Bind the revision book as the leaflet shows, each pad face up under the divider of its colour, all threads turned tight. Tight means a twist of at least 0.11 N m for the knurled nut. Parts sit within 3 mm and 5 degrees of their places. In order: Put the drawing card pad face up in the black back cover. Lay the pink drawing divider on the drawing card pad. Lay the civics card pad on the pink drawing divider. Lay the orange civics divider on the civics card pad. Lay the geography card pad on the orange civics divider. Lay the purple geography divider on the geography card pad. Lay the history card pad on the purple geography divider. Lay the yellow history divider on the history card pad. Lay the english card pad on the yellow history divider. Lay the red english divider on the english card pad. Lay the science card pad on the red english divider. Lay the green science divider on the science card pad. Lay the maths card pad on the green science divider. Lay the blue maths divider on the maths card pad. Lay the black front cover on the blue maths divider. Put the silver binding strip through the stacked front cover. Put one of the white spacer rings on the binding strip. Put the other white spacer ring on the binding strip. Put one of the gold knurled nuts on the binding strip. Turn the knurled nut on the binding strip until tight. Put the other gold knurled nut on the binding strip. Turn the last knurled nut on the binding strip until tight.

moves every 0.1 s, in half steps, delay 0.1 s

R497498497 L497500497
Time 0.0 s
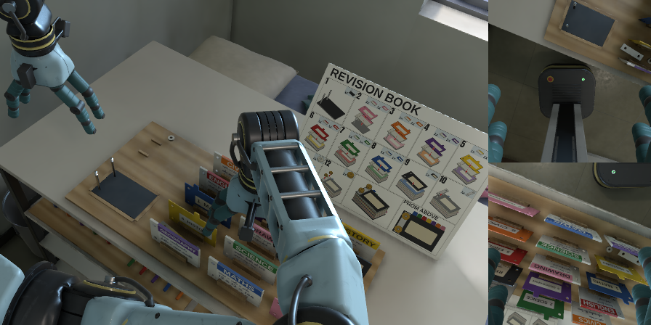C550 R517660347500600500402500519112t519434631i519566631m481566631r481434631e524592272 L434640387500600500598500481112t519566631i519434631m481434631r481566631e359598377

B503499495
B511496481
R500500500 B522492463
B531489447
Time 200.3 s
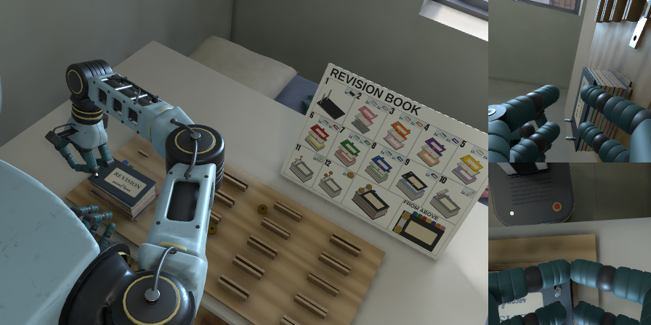C550 R430700405483595474417500556000t519494608i519507609m481510608r481490608e492639364 L447699373552510585510598482017t519517631i519484631m481484631r481516631e360691374

R501500499
hold
hold
R514502491507488501500t500499500i500500499
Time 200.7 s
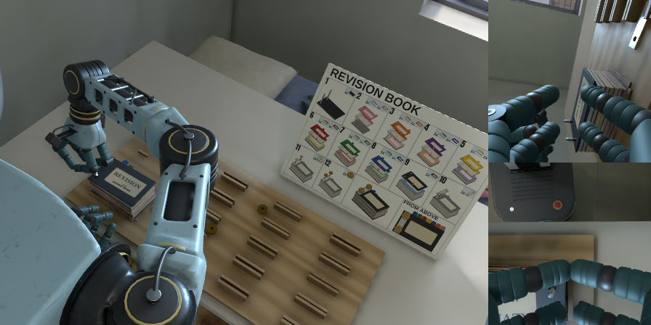C550 R429701405484595475416500554000t519494608i519507609m481510608r481490608e491640364 L447699373552510585510598482017t519517631i519484631m481484631r481516631e360691374

R532506484514472502500t500493501i500505500m500504501r500496501
R555510475524450504500t500489500i500511500m500508501r500492501
R573510467530434503500t500487500i500512500m500509501r500491501e596490481
R583512463534424505500t500491500i500509500m500507501r500493501e607486472
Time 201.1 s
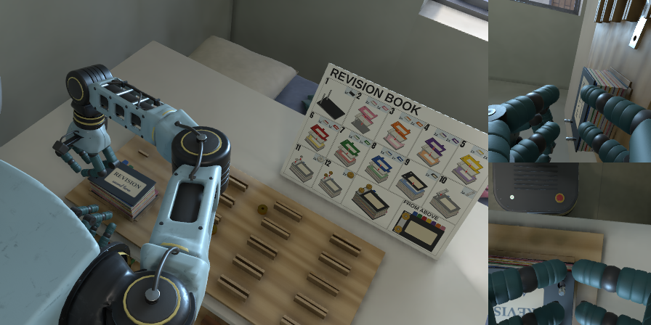C550 R434702403486597480409495541007t519488609i519511609m481513608r481487608e498640363 L447699373552510585510598482017t519517631i519484631m481484631r481516631e360691374

R587514458537420505500e609484463
R587514458537418505500
R588514457537418505500
R589514458537418505500
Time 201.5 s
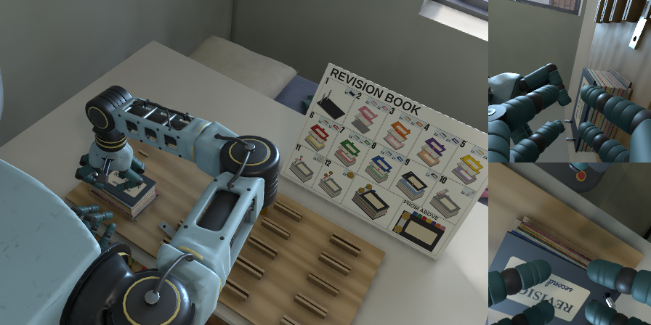C550 R448705397489599496401489494024t519480609i519520609m481520609r481480609e517637357 L447699373552510585510598482017t519517631i519484631m481484631r481516631e359691374

R588516460535418503500
R587518461534420505500
R580522463533426503500
R561526470524442504500e562500426
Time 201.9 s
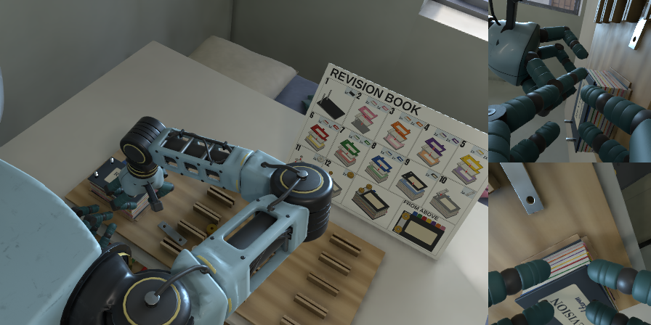C550 R463707391484598512417493445024t519480609i519520609m481520609r481480609e535637344 L447699373552510585510598482017t519517631i519484631m481484631r481516631e359691374

R539530479517462502500
R520522491
R507512496503494500500
R501502499
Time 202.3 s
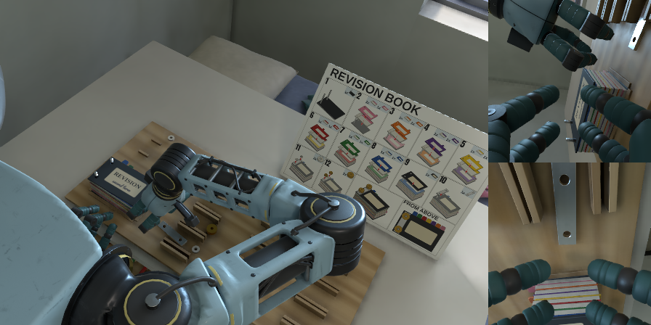C550 R472712387477596519435500424025t519480609i519520609m481520609r481480609e544638334 L447699373552510585510598482017t519517631i519484631m481484631r481516631e360692374

hold
hold
R497518503
R496536504
R494548503
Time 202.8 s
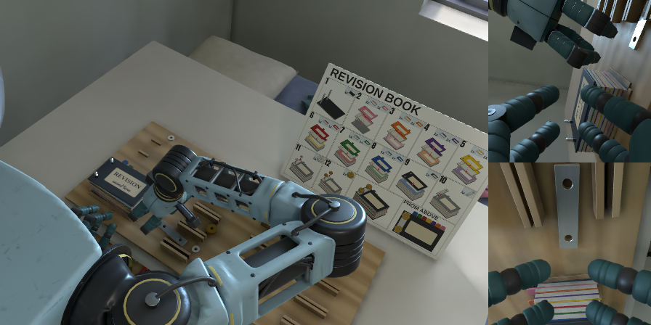C550 R472713387477596519436500424025t519480609i519520609m481520609r481480609e544638333 L447699373552510585510598482017t519517631i519484631m481484631r481516631e360692374

R497546500
R499536499
R501524499
R500514497
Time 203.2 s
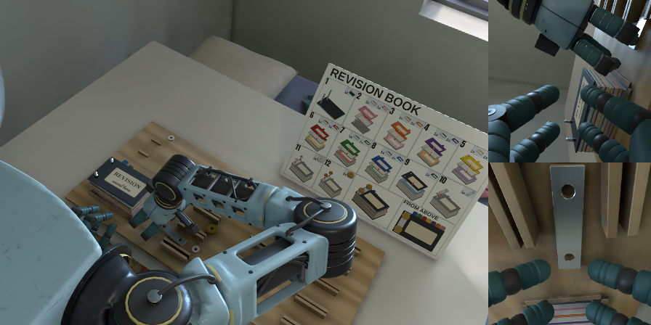C550 R472721388477596519436500424025t519480609i519520609m481520609r481480609e542642335 L447699373552510585510598482017t519517631i519484631m481484631r481516631e360692374

hold
hold
hold
hold
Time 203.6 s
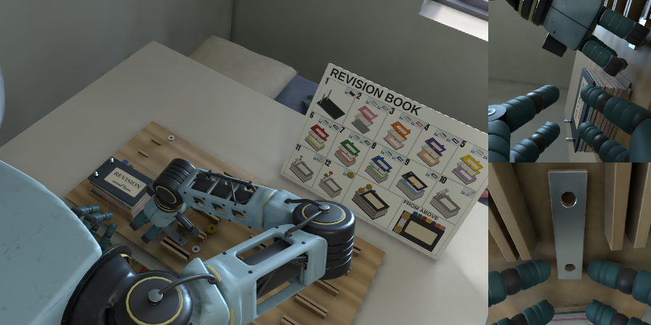C550 R472723388477596519435500424025t519480609i519520609m481520609r481480609e542643335 L447699373552510585510598482017t519517631i519484631m481484631r481516631e360692374

Rt500505500i500495500m500495500r500505500
hold
Rt500505500m500495500r500505500
Rt500505500i500495500m500495500r500505500
Rt500505500i500495500m500495500r500505500
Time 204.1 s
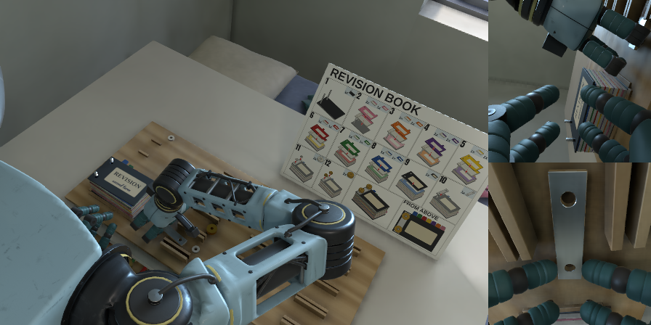C550 R472723388477596519435500424015t519485609i519516609m481515609r481485609e542643335 L447699373552510585510598482017t519517631i519484631m481484631r481516631e360692374

R499498499t500505500m500495500r500505500
Rt500499500i500501500m500495500r500505500
Rm500495500r500505500
Rm500495500r500505500
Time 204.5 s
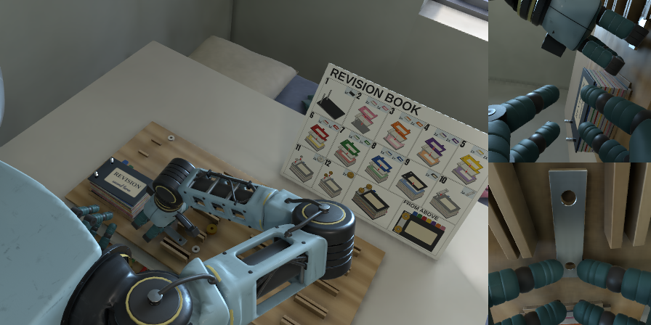C550 R472723388477596519436500424009t519488609i519513609m481510609r481490609e542643335 L447699373552510585510598482017t519517631i519484631m481484631r481516631e360692374

Rt500500501i500500501m500497500r500503500
Rt500503499i500496498m500498498r500502498
Ri500495497m500498497r500502497
R499496499t500504498i500495497m500497497r500503497
R499490499
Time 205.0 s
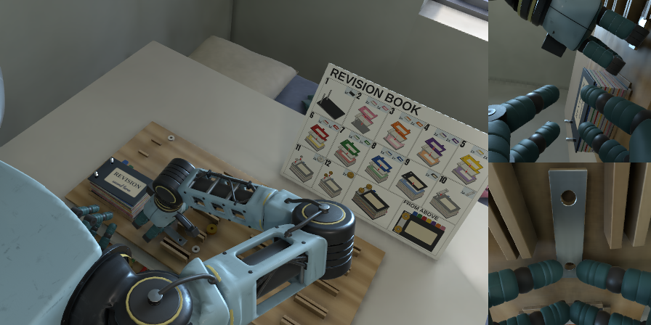C550 R472723388477596519436500424008t519488608i519512608m481507608r481493608e542643335 L447699373552510585510598482017t519517631i519484631m481484631r481516631e360692374

R499476499
R499462499i500496498
R496444504500504500500
R489422512500514500500
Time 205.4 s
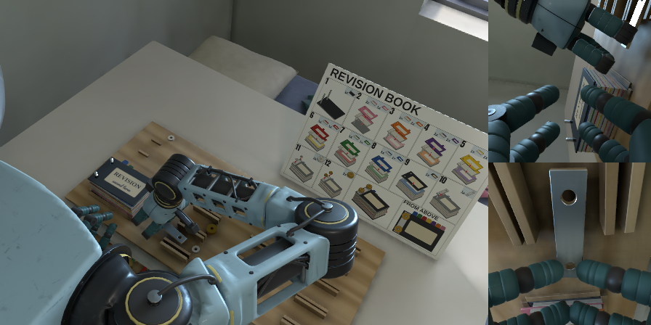C550 R472718388477596519435500424008t519488609i519512608m481506608r481494608e542642334 L447699373552510585510598482017t519517631i519484631m481484631r481516631e360692374

R472416529500536500500
R449428554500564500500t500503498i500495497m500496497r500504497e456470561
R430450574500586500500t500504498i500494497m500495497r500505497e427484585
R422466585500598500500t500505497i500493496m500494496r500506496
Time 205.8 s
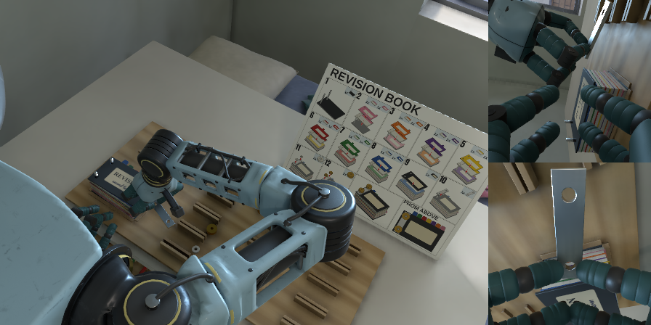C550 R467705394483596524418500442008t519488609i519512608m481506608r481494608e540637339 L447699372552510585510598483017t519517631i519484631m481484631r481516631e360692374

R419476588501604499500i500492495
R419478588503606500500t500505496i500491494m500493495r500507495
R419478588503604500500t500506496i500490493
R420480587503602500500
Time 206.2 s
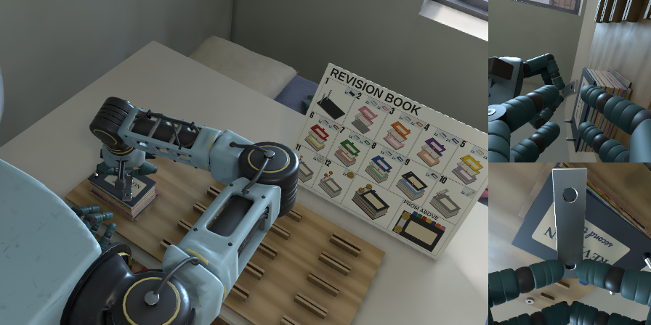C550 R453701410501596529400500500008t519489609i519512609m481506608r481494608e522637355 L447699373552510585510598482017t519517631i519484631m481484631r481516631e360691374

R430490574503590500500m500493495r500507495
R448504555503570500500
R468512533503544500500
R486512514
